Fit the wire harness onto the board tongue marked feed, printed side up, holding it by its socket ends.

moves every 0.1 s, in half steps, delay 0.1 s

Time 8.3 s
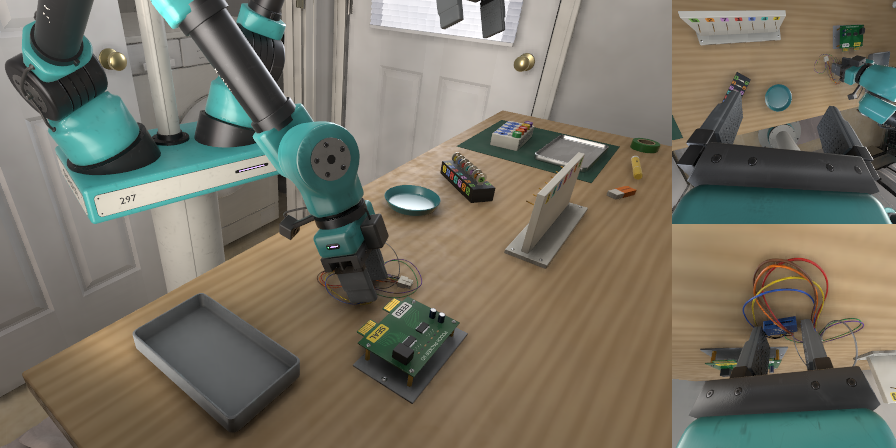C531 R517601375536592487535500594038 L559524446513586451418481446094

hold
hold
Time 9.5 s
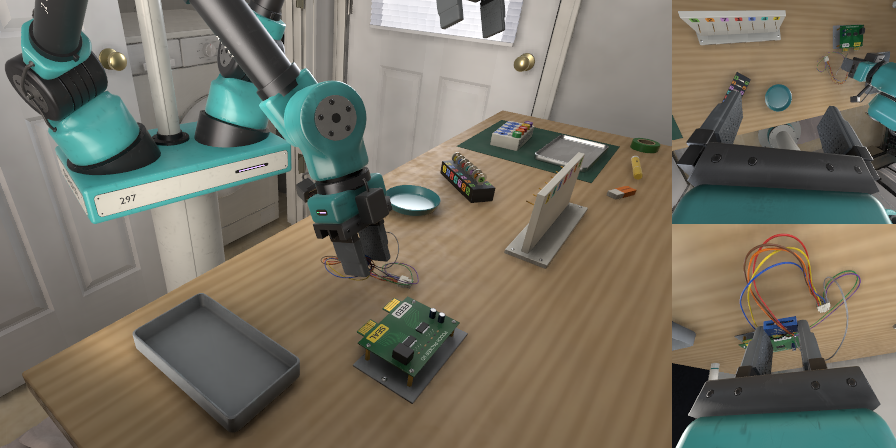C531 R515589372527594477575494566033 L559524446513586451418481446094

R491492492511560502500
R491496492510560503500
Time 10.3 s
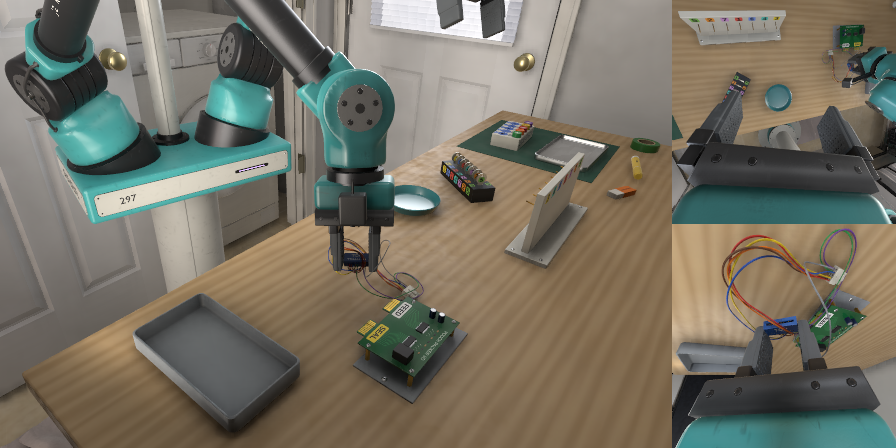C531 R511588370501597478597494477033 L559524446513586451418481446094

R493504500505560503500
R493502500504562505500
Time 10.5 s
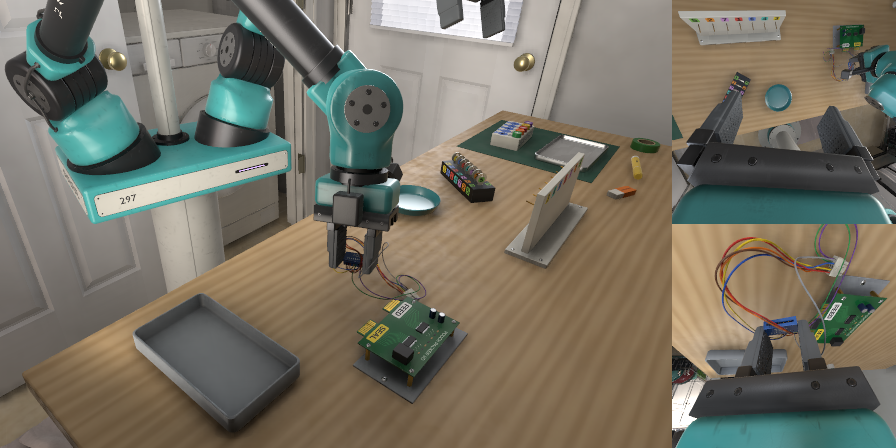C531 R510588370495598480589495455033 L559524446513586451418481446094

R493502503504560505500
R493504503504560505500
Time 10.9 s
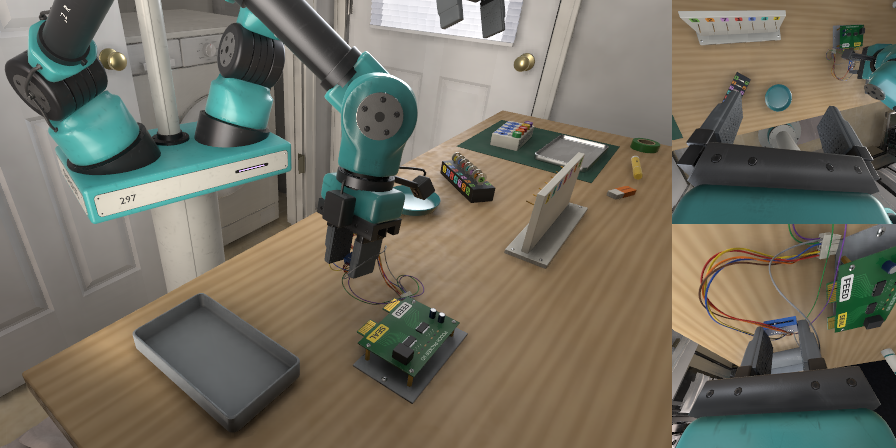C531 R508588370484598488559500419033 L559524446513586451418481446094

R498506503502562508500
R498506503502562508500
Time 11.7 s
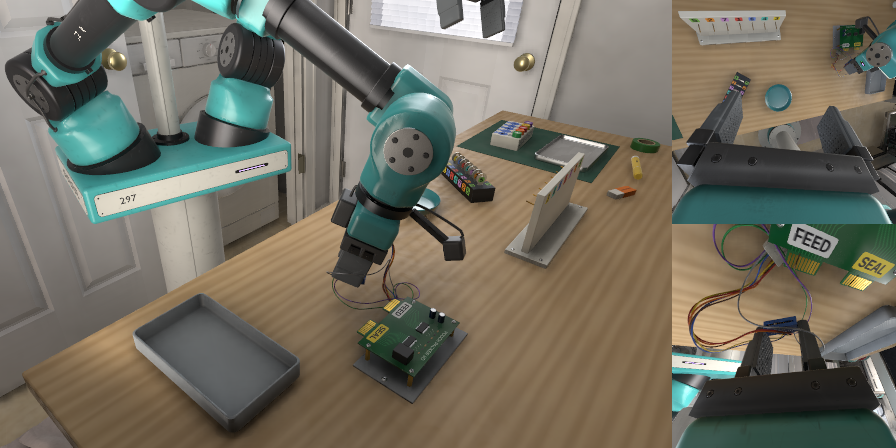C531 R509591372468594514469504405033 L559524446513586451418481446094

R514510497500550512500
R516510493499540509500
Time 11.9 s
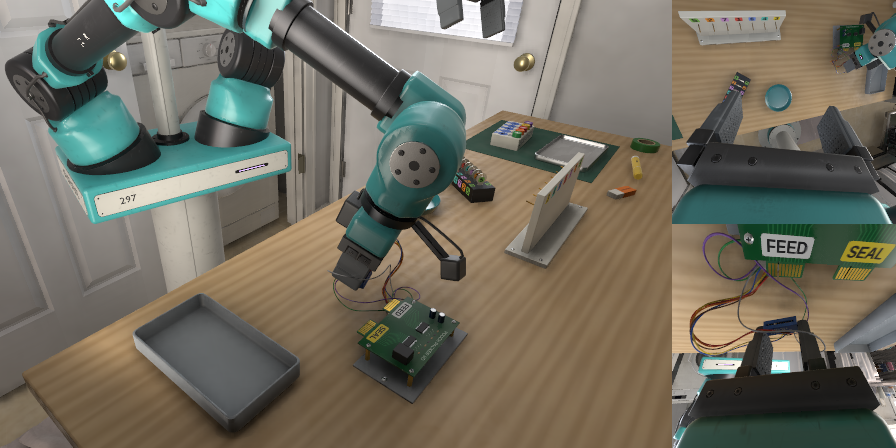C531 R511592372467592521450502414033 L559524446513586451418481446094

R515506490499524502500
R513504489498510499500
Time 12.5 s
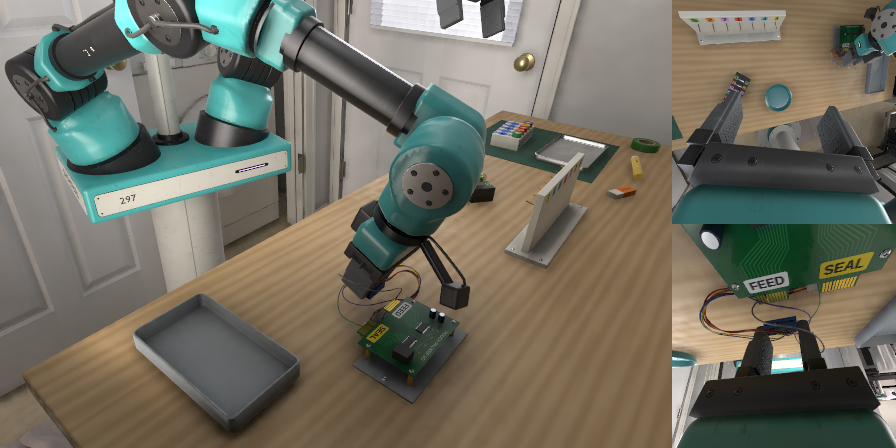C531 R514593370469592525436500423033 L559524446513586451418481446094

R492502505499500497500
R486504512499502497500
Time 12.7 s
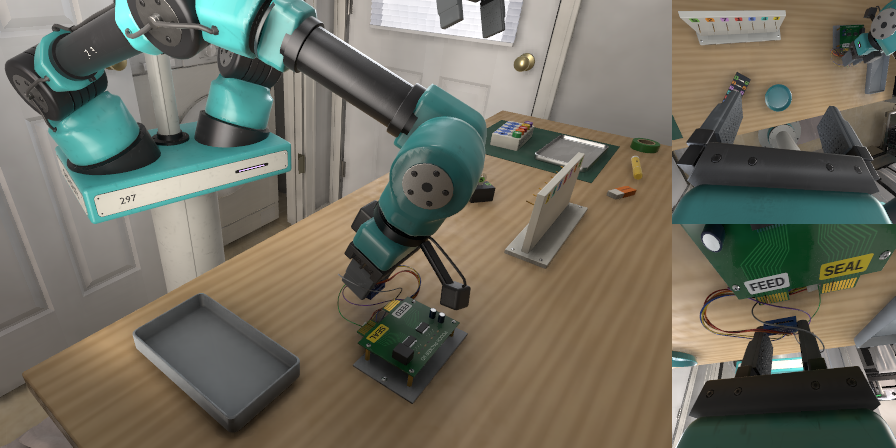C531 R514593370469592525436500423033 L559524446513586451418481446094

R484506516
R485512514
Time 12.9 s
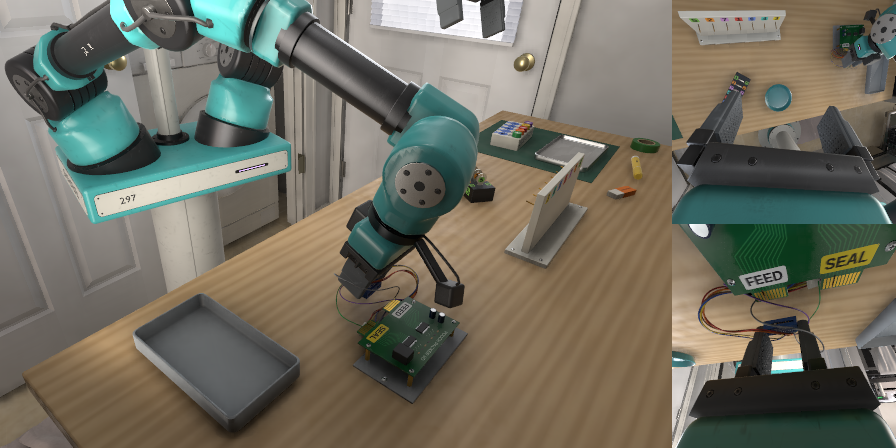C531 R512594371470592525436500423033 L559524446513586451418481446094

R488514509
R493512503
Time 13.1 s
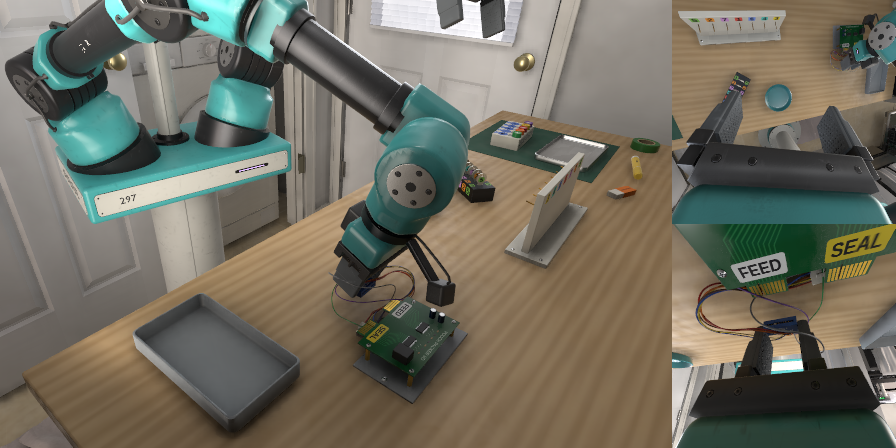C531 R510595373470592525436500423033 L559524446513586451418481446094

R499508502
hold
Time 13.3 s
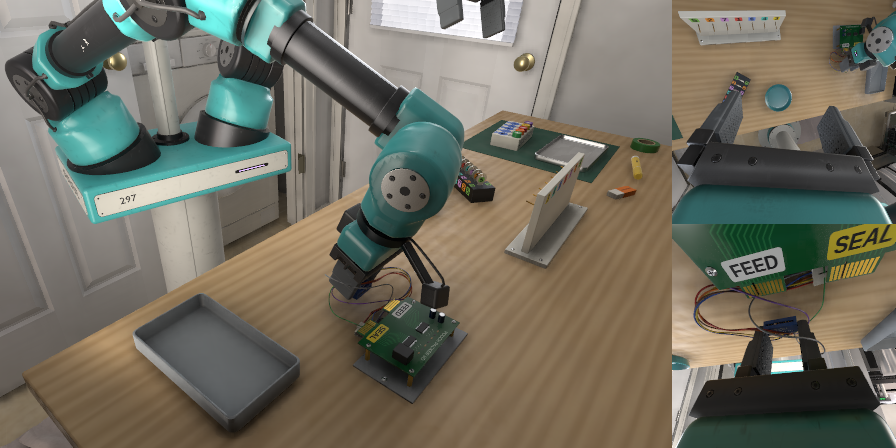C531 R510597373470592525436500423033 L559524446513586451418481446094

hold
hold
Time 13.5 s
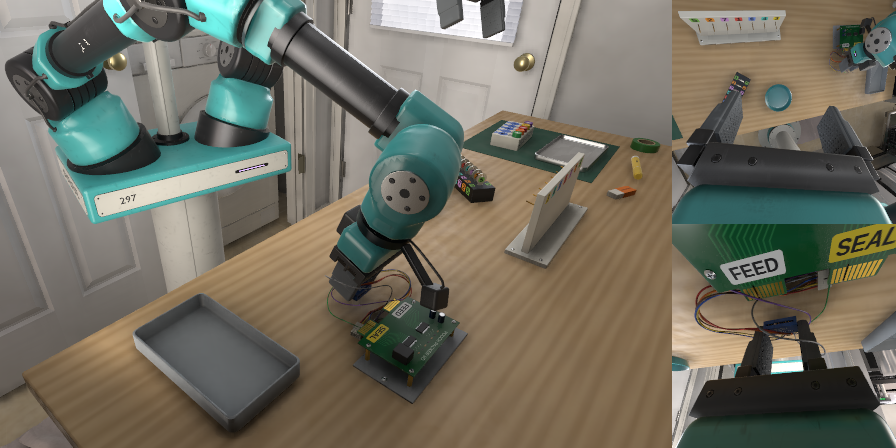C531 R510597373470592525436500423033 L559524446513586451418481446094

hold
hold
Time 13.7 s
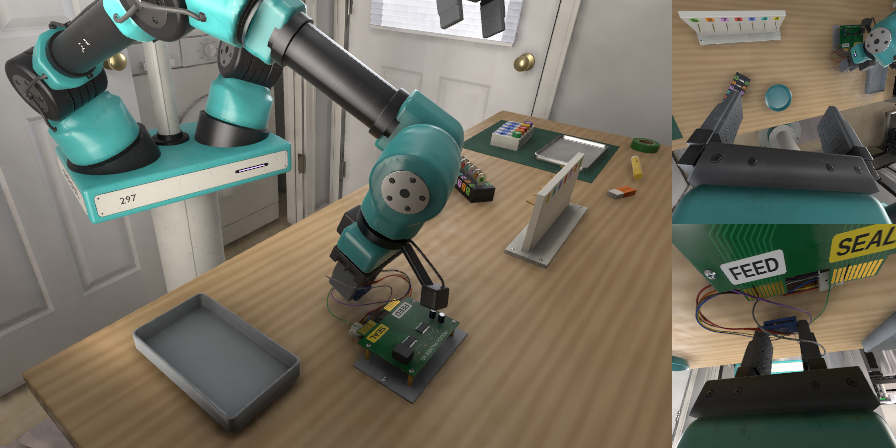C531 R510597373470592525436500423033 L559524446513586451418481446094

hold
hold
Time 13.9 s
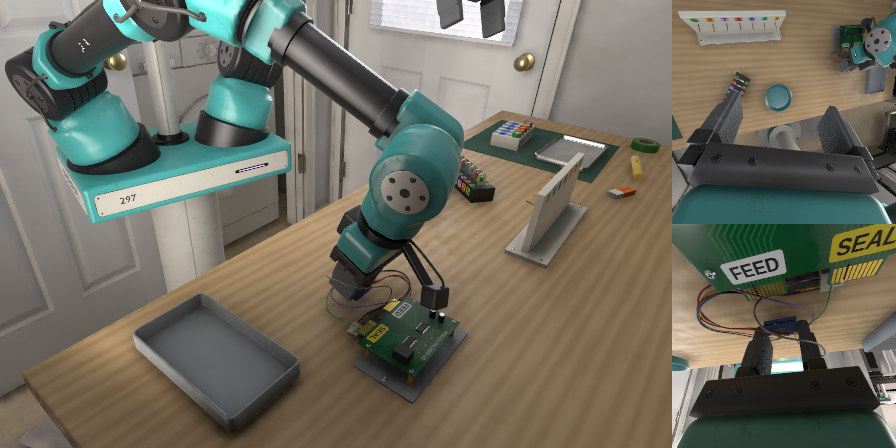C531 R510597373470592525436500423033 L559524446513586451418481446094

hold
hold
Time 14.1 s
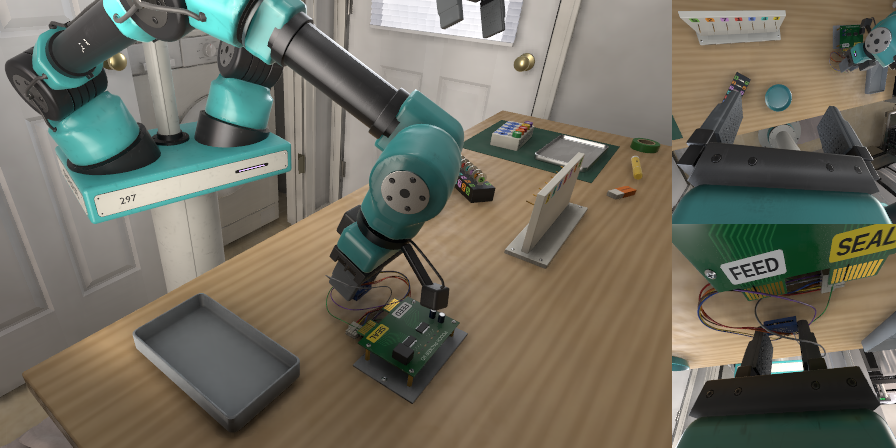C531 R510597373470592525436500423033 L559524446513586451418481446094

hold
hold
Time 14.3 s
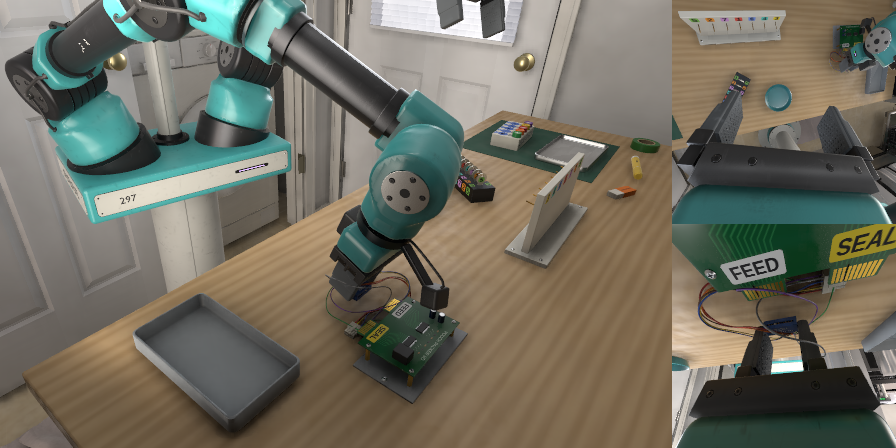C531 R510597373470592525436500423033 L559524446513586451418481446094

hold
hold
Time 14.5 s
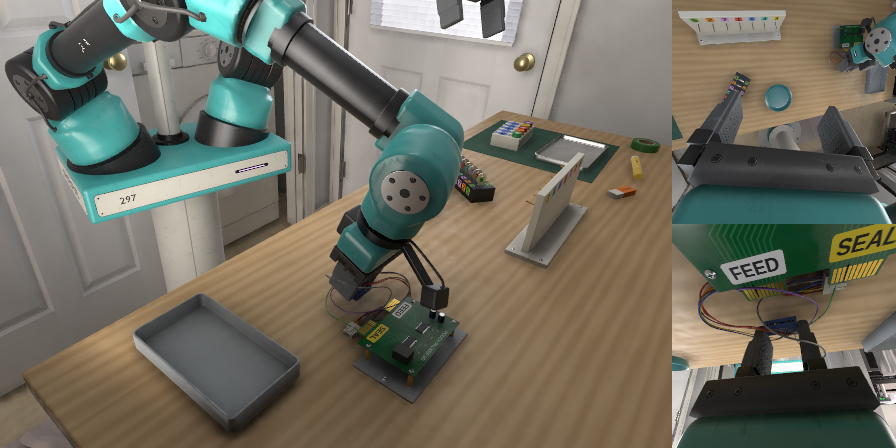C531 R510597373470592525436500423033 L559524446513586451418481446094

hold
R489498507
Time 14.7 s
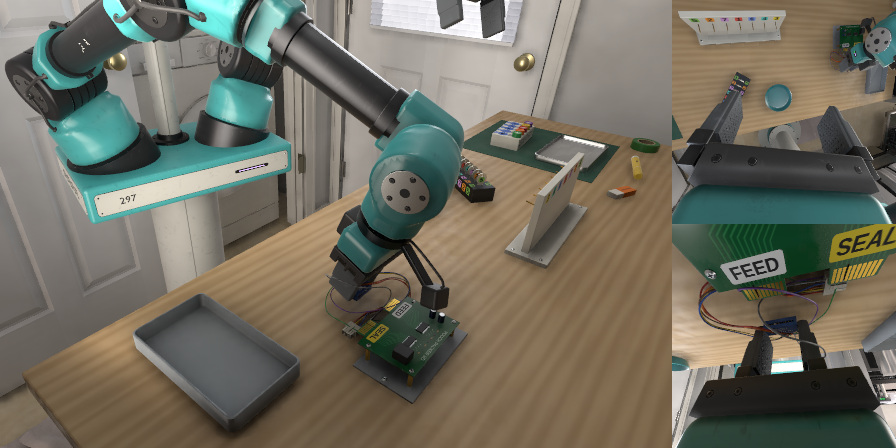C531 R510597373470592525436500423033 L559524446513586451418481446094

R475496515
R467494520
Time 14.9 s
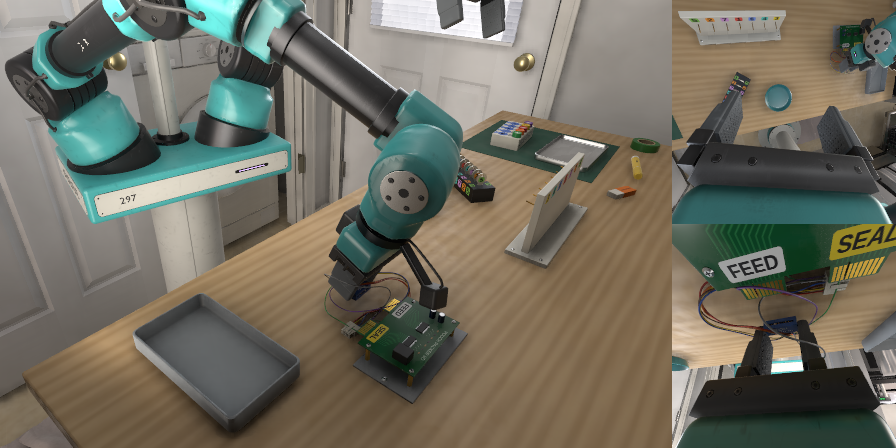C531 R508597374470592525436500423033 L559524446513586451418481446094

R464494521
R471496517
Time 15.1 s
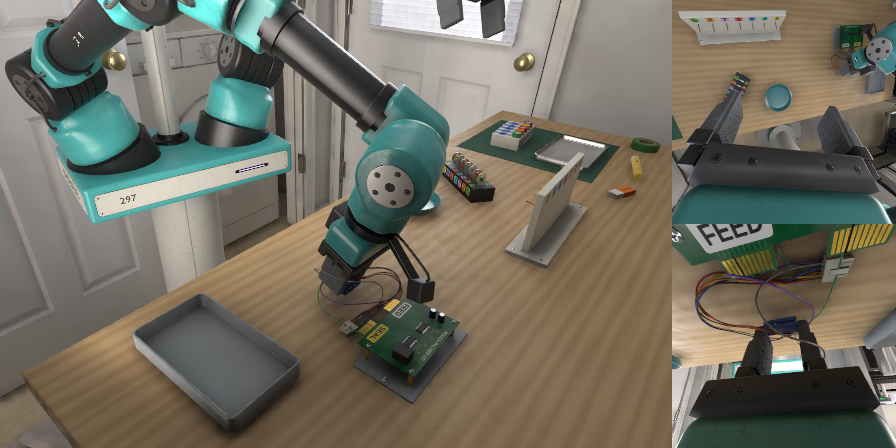C531 R504596377470592525436500423033 L559524446513586451418481446094

R481500512
R491500507
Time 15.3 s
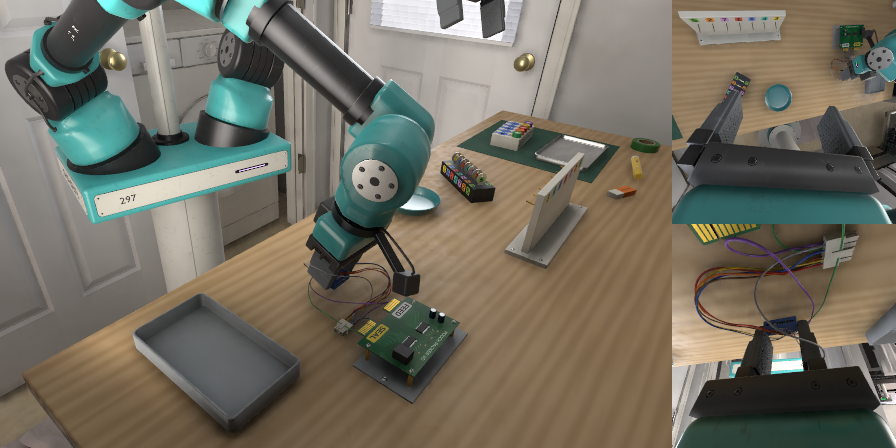C531 R501596378470592525436500423033 L559524446513586451418481446094

hold
hold
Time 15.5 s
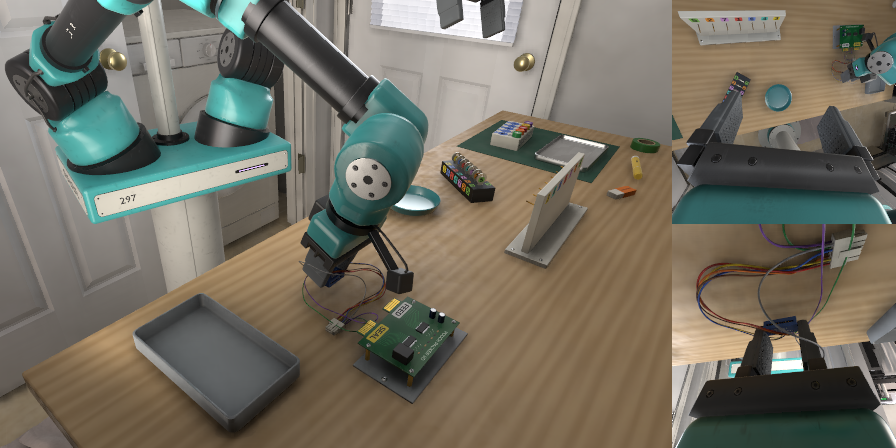C531 R501596379470592525436500423033 L559524446513586451418481446094

hold
hold
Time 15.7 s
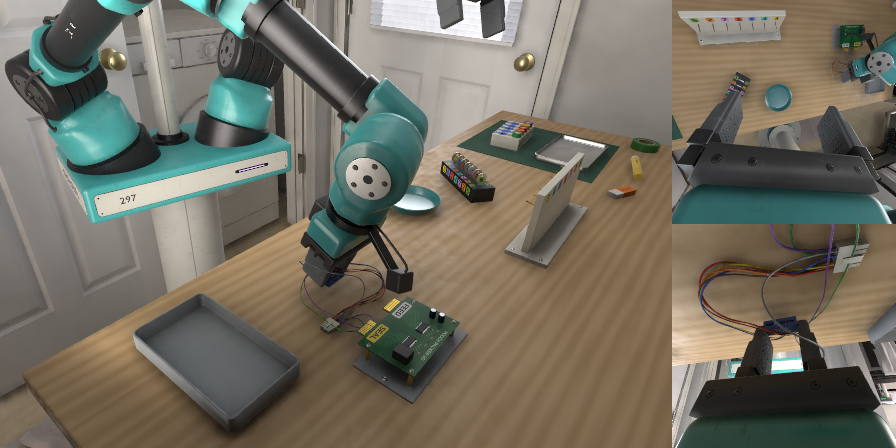C531 R501596379470592525436500423033 L559524446513586451418481446094

hold
hold
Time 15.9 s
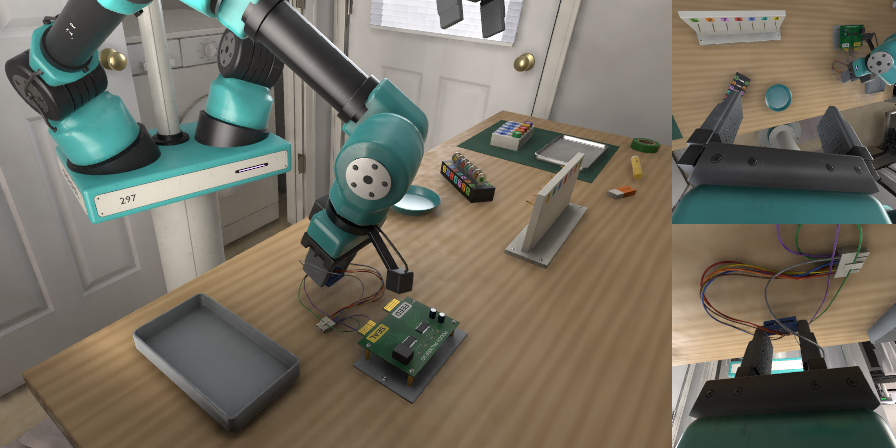C531 R501596379470592525436500423033 L559524446513586451418481446094

hold
hold
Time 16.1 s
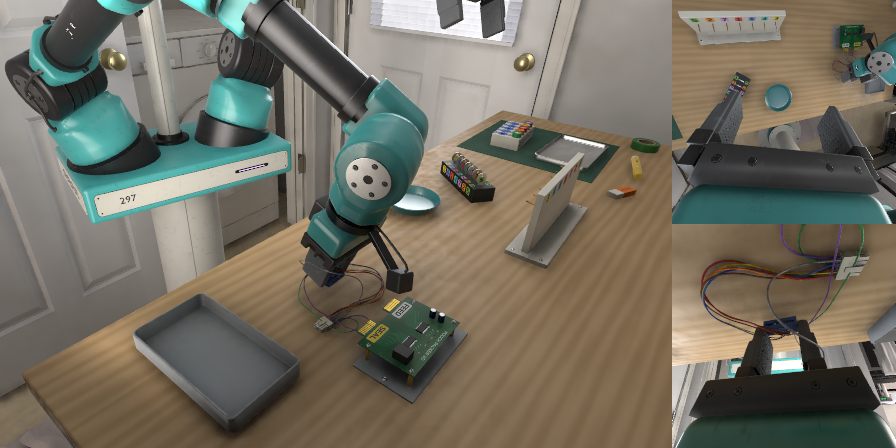C531 R501596379470592525436500423033 L559524446513586451418481446094

hold
hold
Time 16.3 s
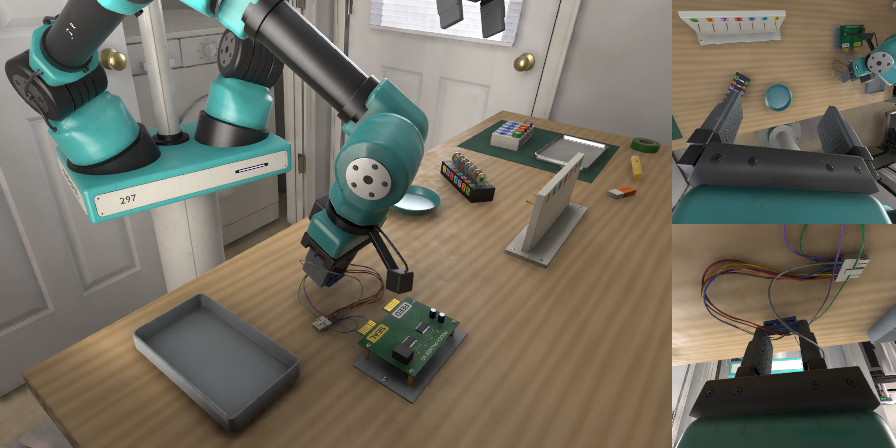C531 R501596379470592525436500423033 L559524446513586451418481446094

hold
hold
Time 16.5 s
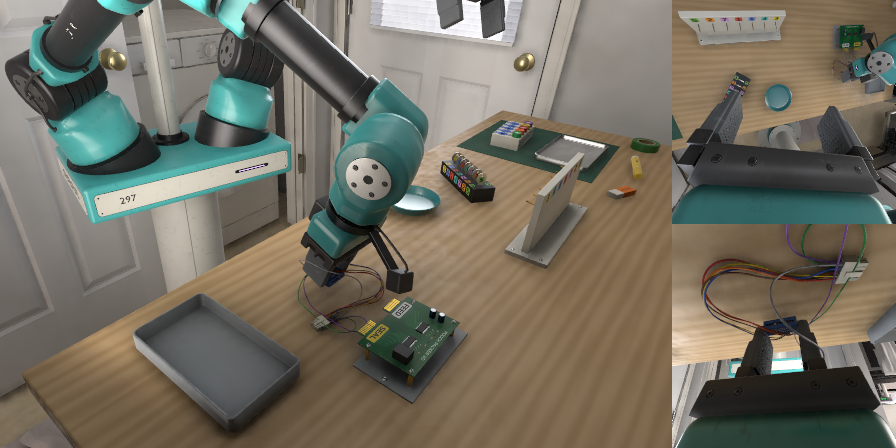C531 R501596379470592525436500423033 L559524446513586451418481446094

hold
hold
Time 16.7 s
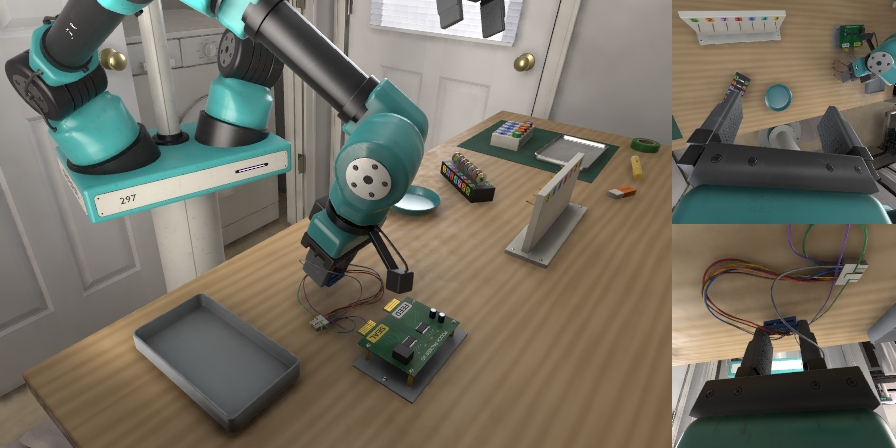C531 R501596379470592525436500423033 L559524446513586451418481446094

hold
R510500492
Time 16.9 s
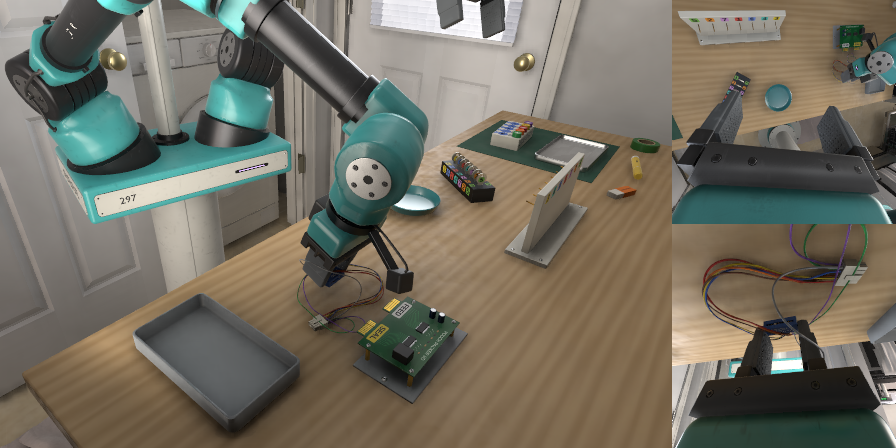C531 R501596379470592525436500423033 L559524446513586451418481446094

R519500484498502499500
R526502476
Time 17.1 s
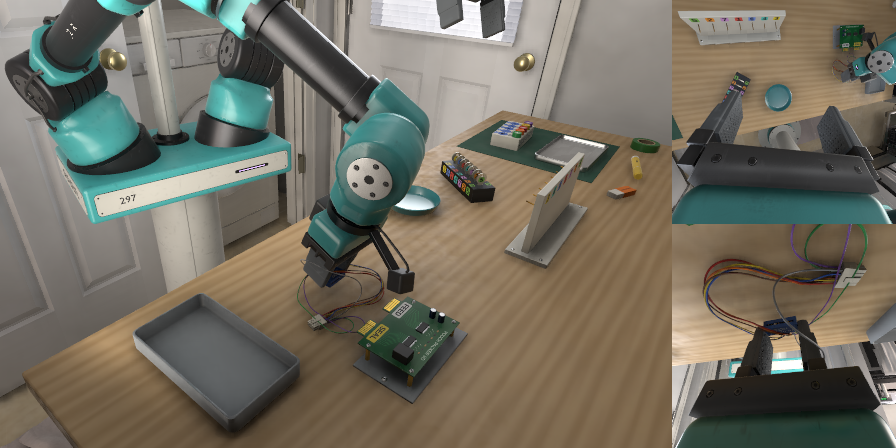C531 R502596377470592525435500424033 L559524446513586451418481446094

R534502471
R539504470
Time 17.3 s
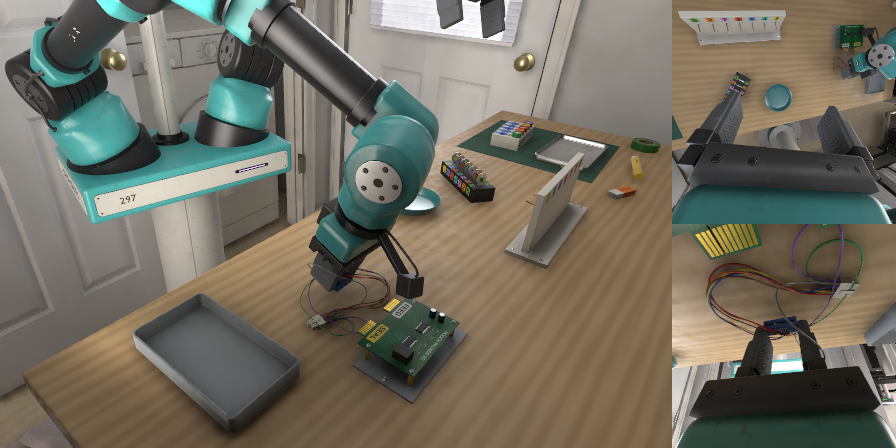C531 R506596375471592525435500424033 L559524446513586451418481446094

R539504474
R534502483
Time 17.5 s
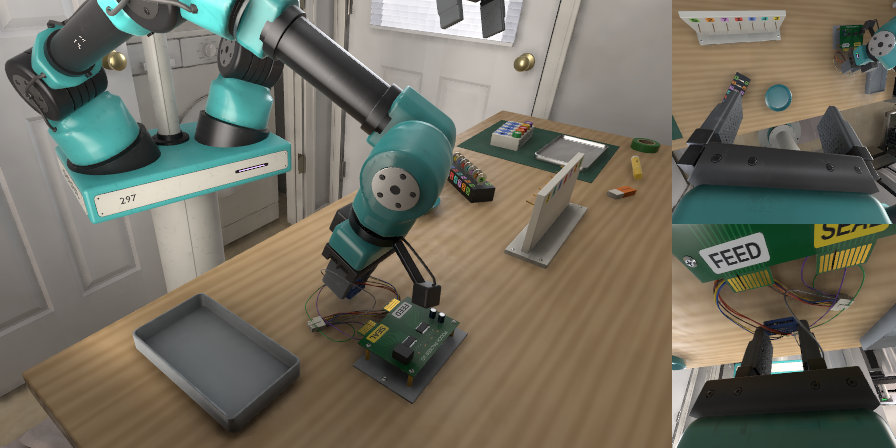C531 R510596371471592525435500424033 L559524446513586451418481446094

R526500492
R514500497
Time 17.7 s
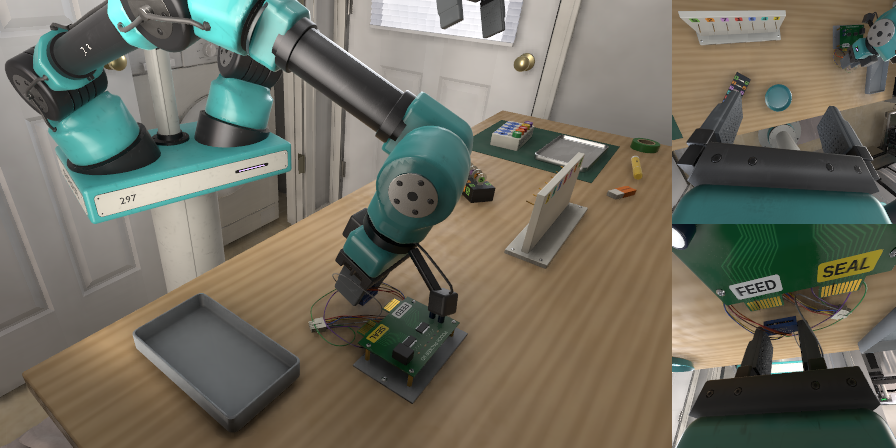C531 R513596370471592525435500424033 L559524446513586451418481446094

hold
hold
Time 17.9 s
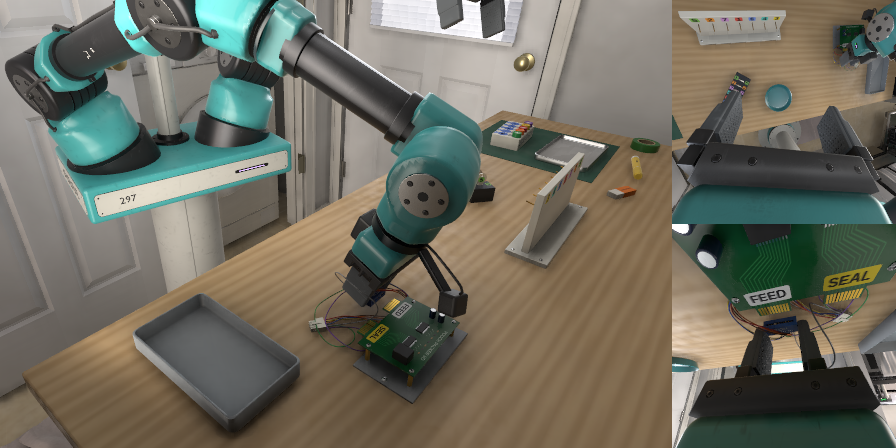C531 R514596370471592525435500424033 L559524446513586451418481446094

hold
R506500494501500503500
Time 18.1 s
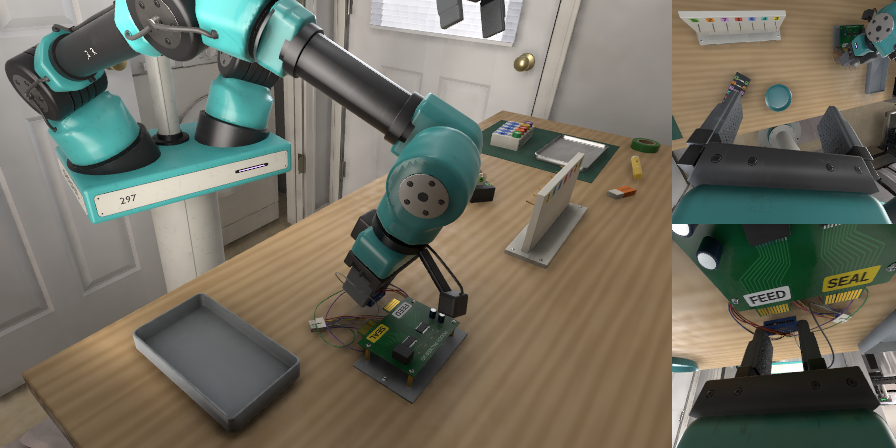C531 R514596370471592525435500424033 L559524446513586451418481446094

R511500490502498504500
R510502492
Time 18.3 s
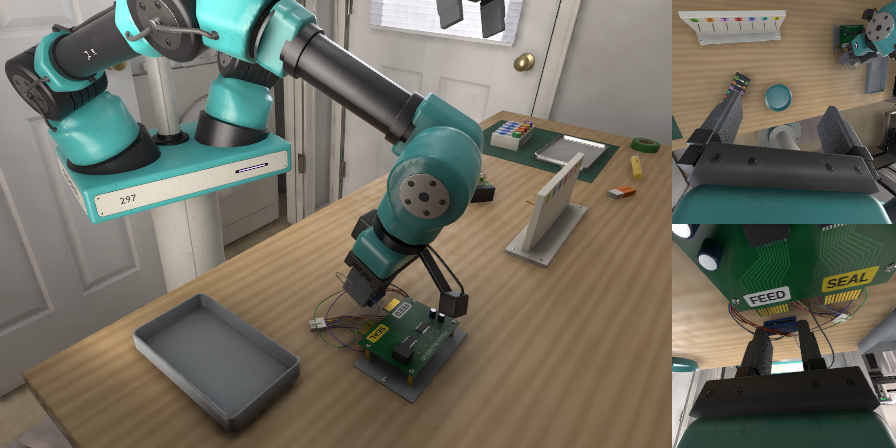C531 R515596369470592525435499424033 L559524446513586451418481446094

R509500493
R508500495
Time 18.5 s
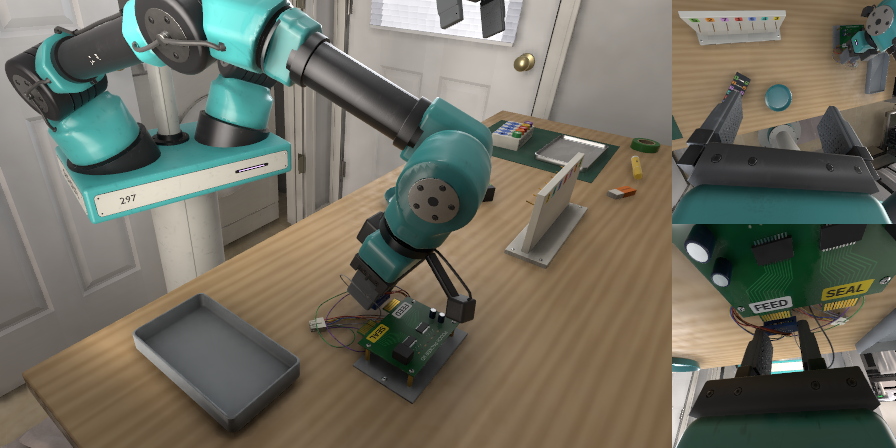C531 R516596368469592526436500423033 L559524446513586451418481446094

R506500494
R505500496
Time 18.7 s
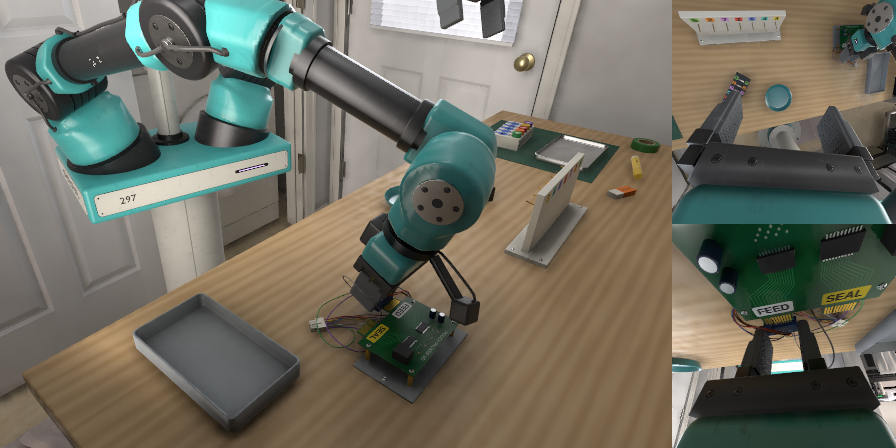C531 R517596367469592526436500423033 L559524446513586451418481446094

R506500494
R509502493
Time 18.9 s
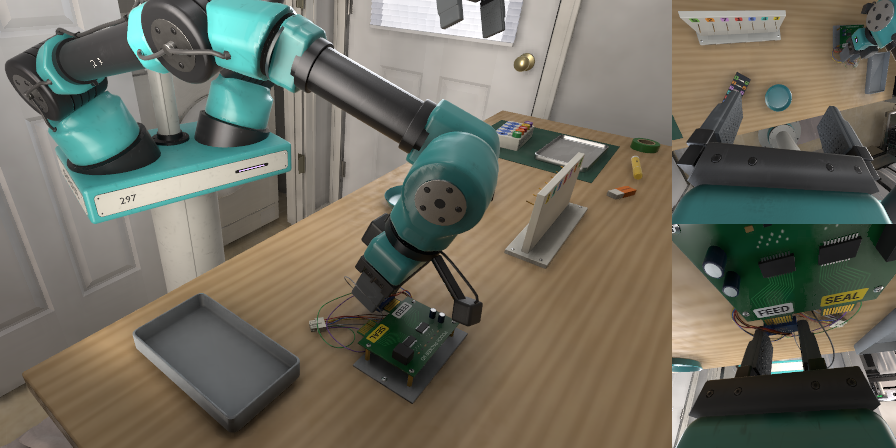C531 R518596367469592526436500423033 L559524446513586451418481446094

R509502493
R510502492
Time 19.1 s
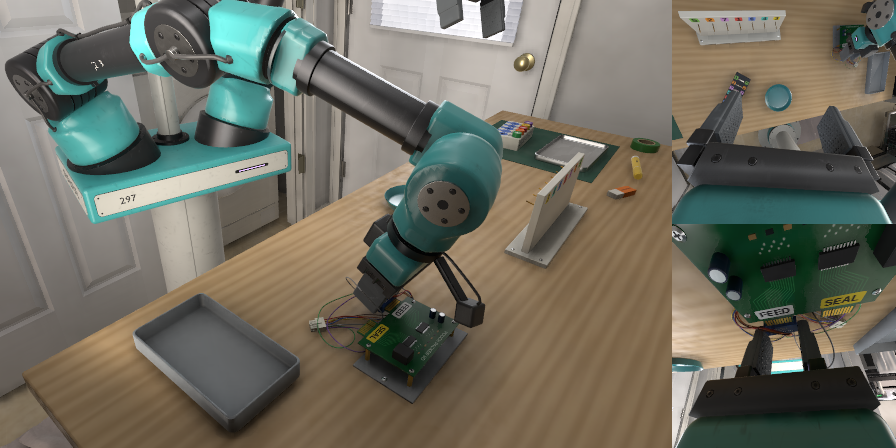C531 R518596367468591526436500423033 L559524446513586451418481446094

R511502490
hold
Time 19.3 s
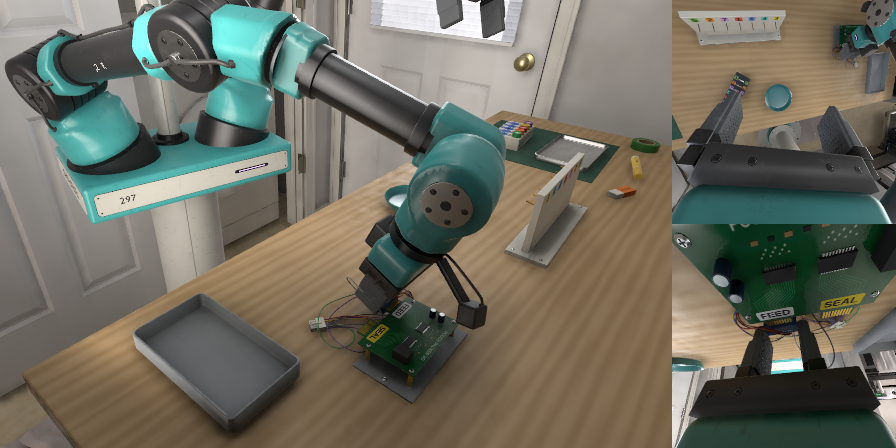C531 R519596366468591526436500423033 L559524446513586451418481446094

hold
R501502498
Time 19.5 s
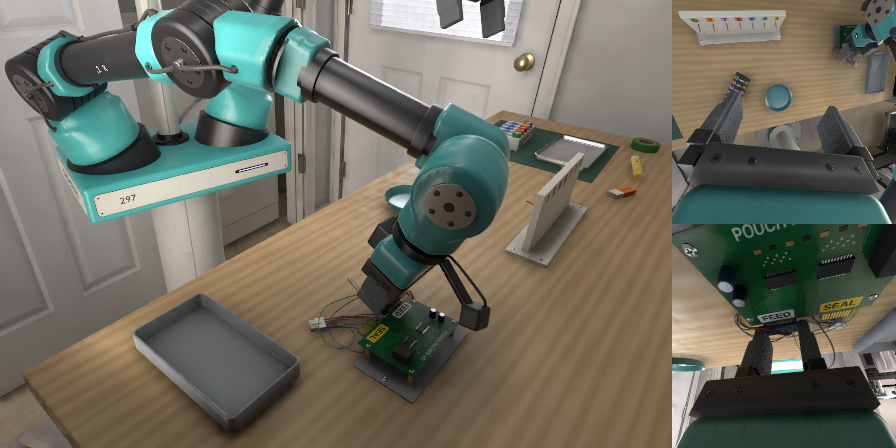C531 R519596366468591526436500423033 L559524446513586451418481446094

R500502500
R499502502
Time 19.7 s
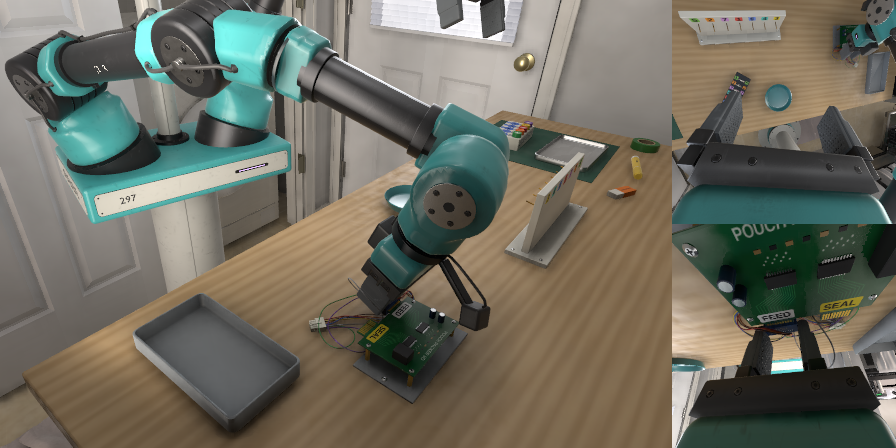C531 R519596366469591526436500424033 L559524446513586451418481446094

hold
hold
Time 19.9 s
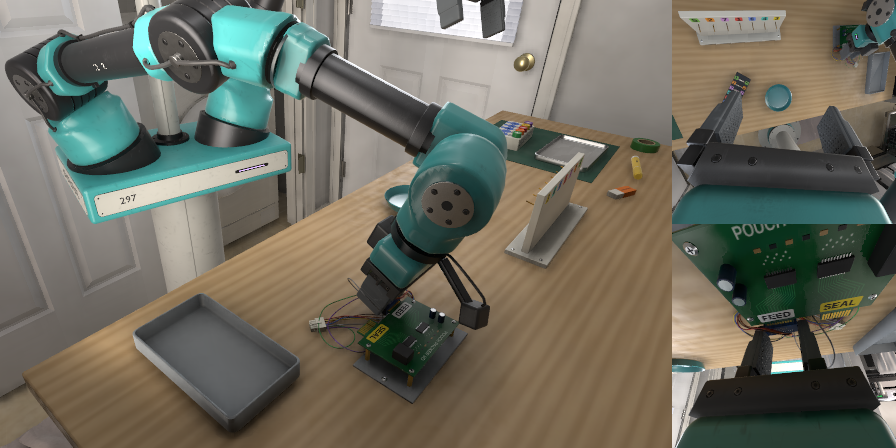C531 R519596366469592525436500424033 L559524446513586451418481446094

R499502502502500501510
hold
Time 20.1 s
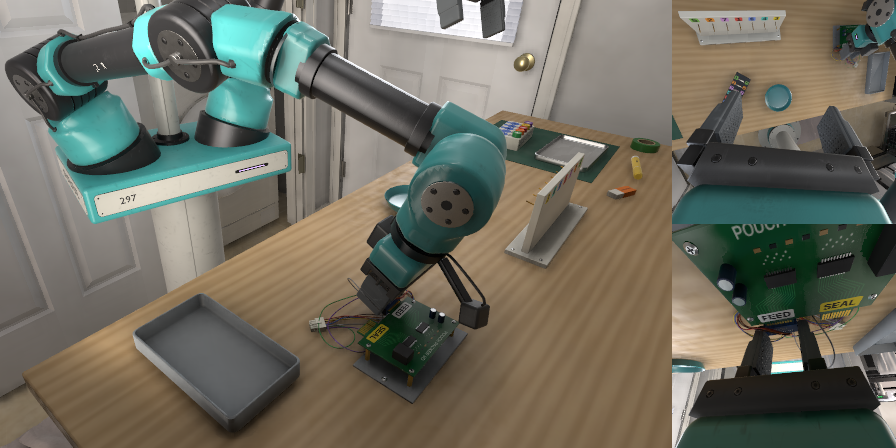C531 R519596366469592525436500424033 L559524446513586451418481446094

hold
hold
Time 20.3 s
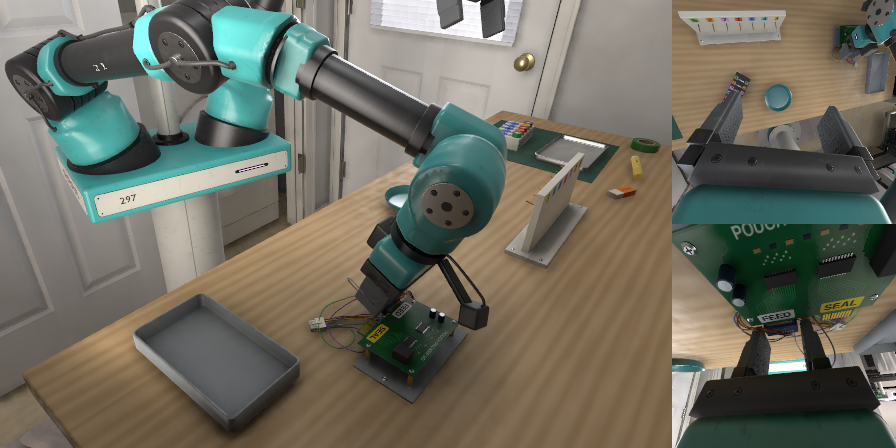C531 R519597366469591526436500424043 L559524446513586451418481446094

R500496500
R500484500
